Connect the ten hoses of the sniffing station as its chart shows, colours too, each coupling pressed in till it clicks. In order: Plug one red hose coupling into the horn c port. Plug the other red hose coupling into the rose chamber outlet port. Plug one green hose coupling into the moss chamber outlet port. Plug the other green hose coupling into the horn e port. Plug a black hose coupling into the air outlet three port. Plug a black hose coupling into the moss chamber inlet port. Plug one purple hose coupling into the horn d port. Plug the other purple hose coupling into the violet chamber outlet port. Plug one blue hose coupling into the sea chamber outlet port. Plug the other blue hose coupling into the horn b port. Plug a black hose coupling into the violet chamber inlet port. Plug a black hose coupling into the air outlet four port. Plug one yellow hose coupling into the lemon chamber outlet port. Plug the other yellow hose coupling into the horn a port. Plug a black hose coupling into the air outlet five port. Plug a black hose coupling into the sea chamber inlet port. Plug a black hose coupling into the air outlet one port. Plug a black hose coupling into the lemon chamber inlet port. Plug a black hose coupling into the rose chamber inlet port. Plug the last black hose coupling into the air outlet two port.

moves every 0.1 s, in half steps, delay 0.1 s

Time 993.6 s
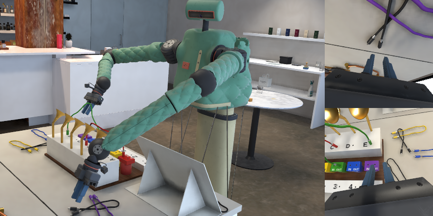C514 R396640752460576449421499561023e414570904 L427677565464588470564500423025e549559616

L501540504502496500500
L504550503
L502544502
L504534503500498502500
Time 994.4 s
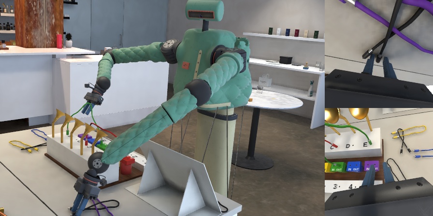C514 R396640752460576449421499561023e414570904 L426691566465588470566501425025e545570620

L504498503
hold
L504498501500500500475
hold
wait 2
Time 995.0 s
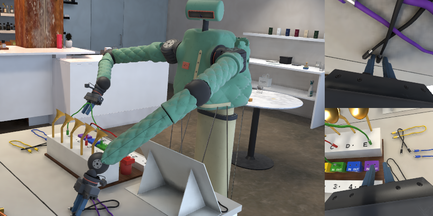C514 R396640752460576449421499561023e414570904 L427691565465588470566501425013e545570620

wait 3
L502498502500500500500
hold
hold
L502492502
L502486502
L504474503
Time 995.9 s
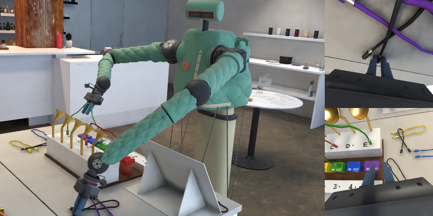C514 R396640752460576449421499561023e414570904 L427691566465589470566500425013e545570620

L507464505e502502498
L511452506e515500492
L515444508e522492489
L516432512e522474487
